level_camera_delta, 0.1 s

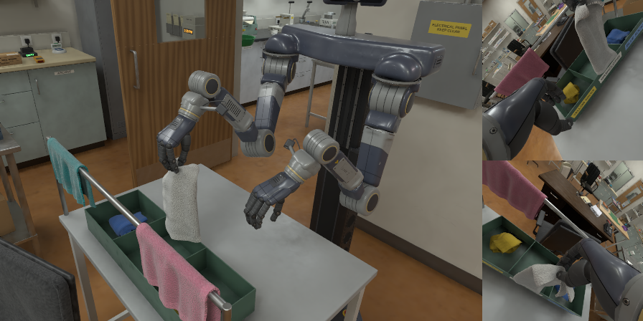R -157 474 856, 0 100 0, -70 0 -72, 3, tips 11 36 125, 20 54 126, 3 54 126, -13 48 122, -27 49 109. L 78 560 753, -9 100 -3, 94 9 34, 43, tips 15 -18 124, 21 -76 125, 4 -76 125, -13 -76 122, -27 -78 109. Base. Camera 794, 2 46 89, 100 -4 0

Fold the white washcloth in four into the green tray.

R489512495499504501497t506524491i499486495m501492496r500500500l500500500 L491497500500501500501t500500500m500500500r500500500l500500500 B500500500
